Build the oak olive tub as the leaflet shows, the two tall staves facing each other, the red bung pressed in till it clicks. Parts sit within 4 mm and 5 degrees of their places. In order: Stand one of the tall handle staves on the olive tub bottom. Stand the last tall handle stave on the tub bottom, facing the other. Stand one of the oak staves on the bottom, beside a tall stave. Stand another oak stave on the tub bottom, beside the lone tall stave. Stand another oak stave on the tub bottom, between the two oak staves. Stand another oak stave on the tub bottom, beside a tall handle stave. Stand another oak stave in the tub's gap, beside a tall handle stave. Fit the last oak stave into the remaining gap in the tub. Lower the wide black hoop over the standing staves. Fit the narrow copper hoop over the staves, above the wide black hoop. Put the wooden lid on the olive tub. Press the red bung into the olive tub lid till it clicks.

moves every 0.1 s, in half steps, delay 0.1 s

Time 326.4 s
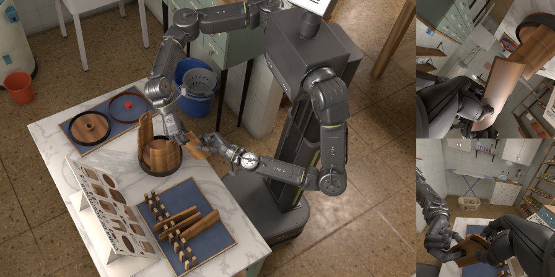C555 R492822481544589508508505400020t513523604i520555605m505555605r492534555l482533550e490772571 L503835483402490485516496401003t513468604i520451605m505452605r491464547l482464543e621828446

Rt500504500i500496500m500496500
Rt500504500i500496500m500496500
Rt500504500i500495500m500496500
Rt500504500i500495500m500495500
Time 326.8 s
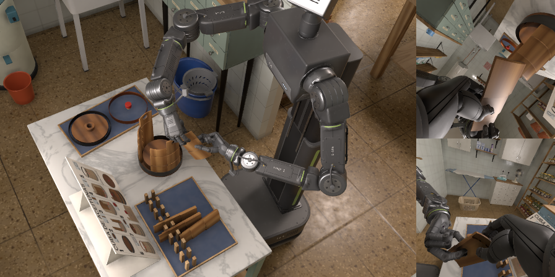C555 R493823482544589508508505400010t513528604i520550605m505551605r492534555l482533550e491773572 L503835483402490485516496401003t513468604i520451605m505452605r491464547l482464543e621828446

Rt500504500i500495500m500495500
Rt500505500i500495500m500495500
Rt501509497i499496498m500496498
Rt503528485i496487493m499488492r500500498l500500498
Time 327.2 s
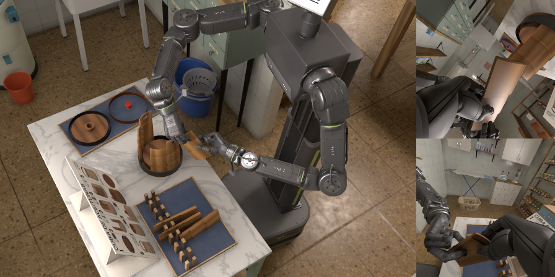C555 R493823482544589508508505400004t513530605i521546606m505547606r492534555l482533550e491773572 L503835483402490485516496401003t513468604i520452605m505452605r491464547l482464543e621828446

Rt507542469i494479487m498480485l501500498
Rt508544464i494475485m498477483r500500497
Rt509543466m498477484l501501498 Lt507455465i494528483
Rr500500498
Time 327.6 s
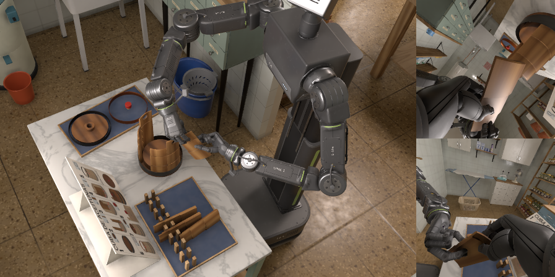C555 R493823482544589508508505400000t512534603i520546605m505546604r492534553l482533548e491773572 L503835483402490485516496401003t513468604i520451605m505452605r491464547l482464543e621828446

Rr500500498l500500498 L504500502t504463477i495522489m499519489
Rr500500498l500500498 Lt501486495i499508497m500507497
Lt500501500i500499500m500499500
Rr500500498l500500498 L504498502t500501500i500499500
Lt500501500i500498500m500498500
L504500502t500501499i500498499m500498499
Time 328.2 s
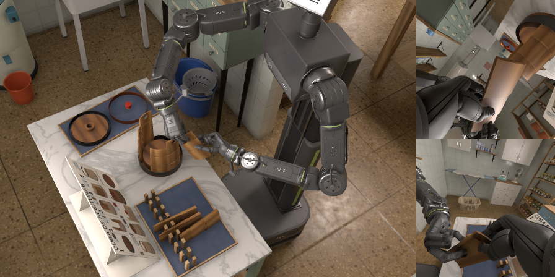C555 R493823482544589508508505400000t513533603i520546605m505546604r492534550l482534545e491773572 L503835483402490485516496401008t513471605i521449606m505450606r491464547l482464543e621828446

Rt508542466r500501498l500501499 L504500502t500506499i500495499m500495499r500501501l500501501
Lt500508499i499492499m500492499r500500503l500500502
L504498502t500506500i499494500m500494500r500501503l500501503
L515500504i499499500m500498500r500502504l501502505
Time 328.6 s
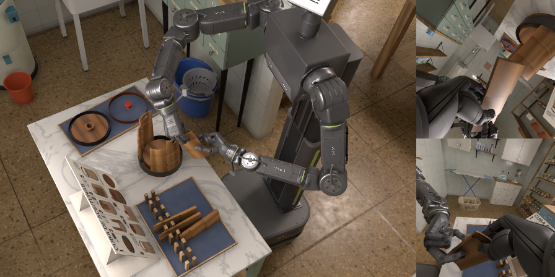C555 R493823482544589508508505400000t513534603i520546605m505546604r492535548l482534544e491773572 L503835483402490485516496401017t513475604i521445605m505445605r491465548l481465544e621828446

R501498502 L532502507m500501500r500502505
R496496498501506504500 L566506511r500501504l500500502
R488494493500512507500e498480497 L589512510499498496500l500500501
R473490485503524515500e498470494 L579532488504492481500r500500502l500500501
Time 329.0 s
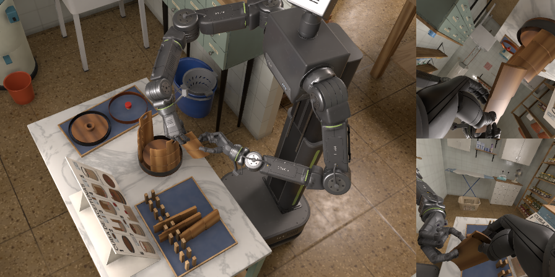C555 R492823481543590507506505400000t513534603i520546605m505546604r492535548l482534544e490772572 L510836484402490485516496401022t513478604i520443605m505443605r492466554l482466548e631826449

R455486477503536522500e498458489 L545552462506484462500l501501502
R439484474504548527500 L492566438507478449500l500500501
R424484481504554531500 L453570423508476441500l500500501
R413482504503556532500 L430572415509474438500
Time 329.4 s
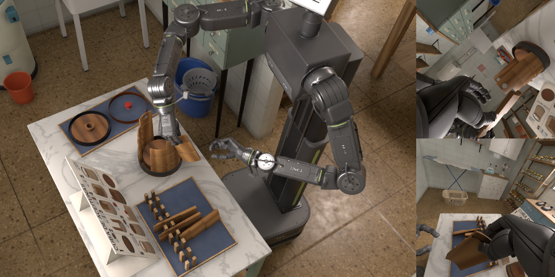C555 R485822478534594502487507401000t513534603i520546605m505546604r492535548l482534543e490766571 L517844478403509478522496403022t513478604i520443605m505443605r492467555l482467550e633821442

R402482530504554534500 L425574408508472437500
R400482559503552532500e502432528 L425574408506472438500
R399482579503548529500e503442537 L426570410506474438500
R400488588504546527500e503456537 L424570414508474437500
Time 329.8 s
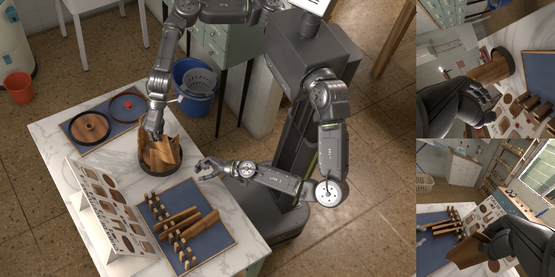C555 R465819482512599496451502413000t513534603i520546605m505546604r492535548l482534543e490752575 L503861460421548463537489408022t513478604i520443605m505443605r492466556l482467550e603806421

R407502583504542524500e501478530 L423568415508474437500
R431534559502530518500e499506513 L426566420508476441500e337424510
R460568534502518511500e495532496 L433562427507478447500e342428531
R486592515e493552483 L451548446504484463500e378450537
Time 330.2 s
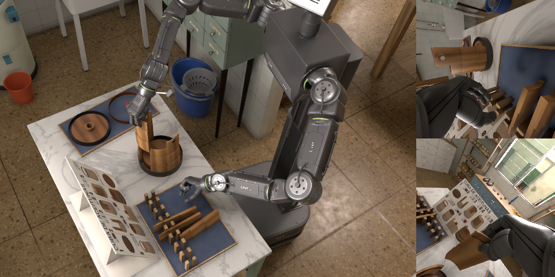C555 R450820494499600496433496426000t513534603i520546605m505546604r492535548l482534543e490749579 L492874447447572456544479412022t513478604i520443605m505443605r492466556l482467550e582797420

R497600507e494560477 L473534468e420474532
R505600504e496566476 L492520488500494493500e461494521
R507600503e500570476 Le482502512
R507596503e503568476 L505502504
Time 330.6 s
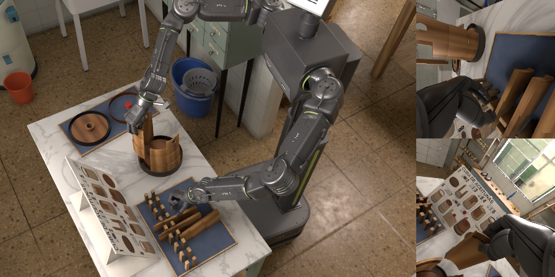C555 R447837496497600497431496428000t513534603i520546605m505546604r492535548l482534543e489759577 L485882439462580454546473415022t513478604i520443605m505443605r492466556l482467550e566790425

R504590502
R501570502
R503548501
R502524503
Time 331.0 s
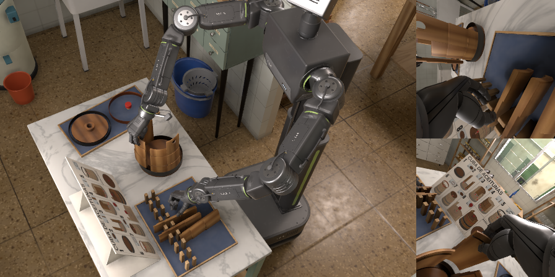C555 R448854496497600497431496428000t513534603i520546605m505546604r492535548l482534543e490770573 L485882439463581454546473416022t513478604i520443605m505443605r492466556l482467550e565791426

hold
Rt508541468i494474485r500501499l500501499
hold
hold
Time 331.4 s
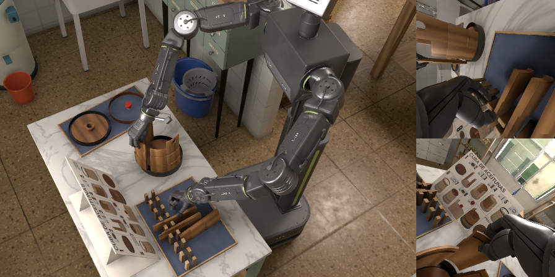C555 R448857496497600497431496428000t513534603i520546605m505546604r492535547l482535543e490773572 L485882439463581454546473416022t513478604i520443605m505443605r492466556l482467550e565791426

hold
hold
L503498505
L505498507
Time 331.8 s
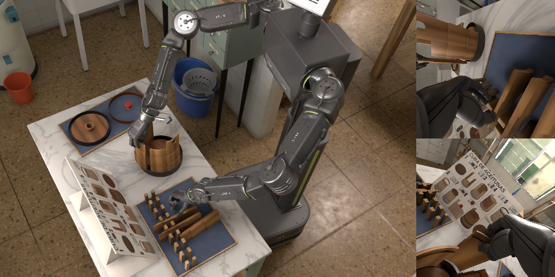C555 R448857496497600497431496428000t513534603i520546605m505546604r492536547l481535543e490773572 L485883439463581454546473416022t513478604i520443605m505443605r492466556l482467550e565791426

hold
hold
R504498502
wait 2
R505498504
R506500505 L504502502
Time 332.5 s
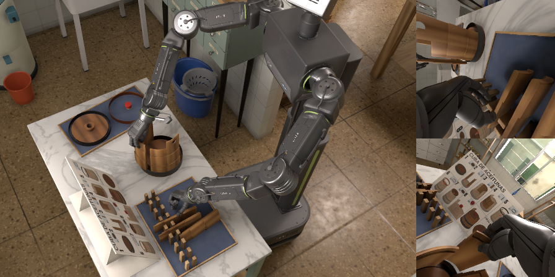C555 R448857496497600497431496428000t513534603i520546605m505546604r492536547l481535543e490773572 L485883439463581454546473416022t513478604i520443605m505443605r492466556l482467550e566791426

R510500508497500499500 L504506502
R511502509 L504508502
R511502509497498499500 L504510502
R511502509497498499500 L505510504500502500500
